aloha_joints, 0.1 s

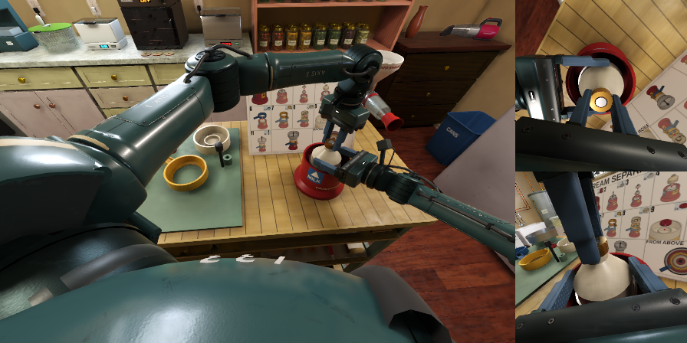R joints 70 22 -98 71 14 21 -122, 575 77 125, 31 93 -17, 95 -32 -1, 85. L joints 90 13 -90 60 -90 90 -162, 576 78 172, 0 0 -100, 48 88 0, 31. Torso joints 442. Base. Head 31 48. Camera 96 40 528, 58 34 -74, 51 -86 0
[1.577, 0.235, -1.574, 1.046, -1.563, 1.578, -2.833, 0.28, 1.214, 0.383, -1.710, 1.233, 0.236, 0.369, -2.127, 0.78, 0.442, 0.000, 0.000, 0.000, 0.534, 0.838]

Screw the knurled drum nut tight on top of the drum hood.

[1.578, 0.235, -1.574, 1.045, -1.562, 1.579, -2.873, 0.00, 1.209, 0.382, -1.709, 1.230, 0.234, 0.372, -2.132, 0.69, 0.441, 0.000, 0.000, 0.000, 0.533, 0.838]
